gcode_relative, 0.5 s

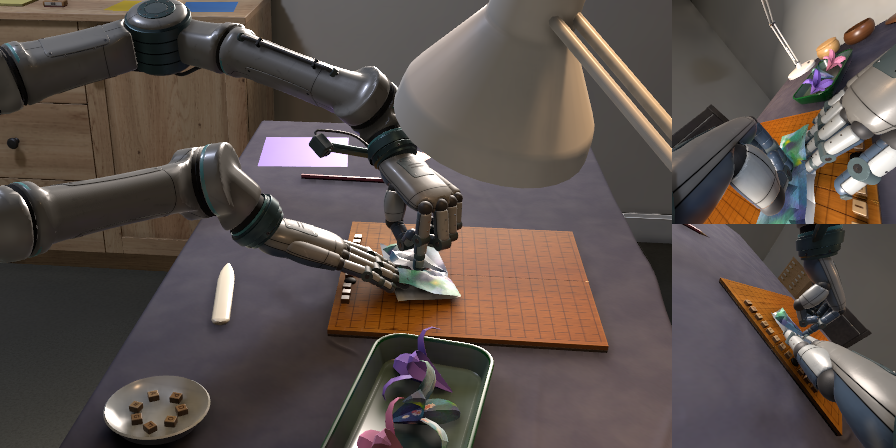R 595 221 726, 14 3 -99, 81 57 13, 26, tips 56 104 74, 27 140 92, 5 149 98, -18 142 92, -40 120 81. L 688 297 768, 14 -19 -97, -83 51 -22, 0, tips 22 -45 80, 18 -50 119, 6 -36 87, -9 -31 78, -19 -32 71. Camera 964 -618 1255, -35 84 -42, 92 39 0

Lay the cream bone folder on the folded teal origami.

T1 G91 G1 X-20.3 Y-23.5 Z19.4 A1.1 B0.3 C0.0 S26.5
T1 M100 (middle) 0.0 1.9 -3.6
T2 G91 G1 X-0.6 Y-0.2 Z-1.0
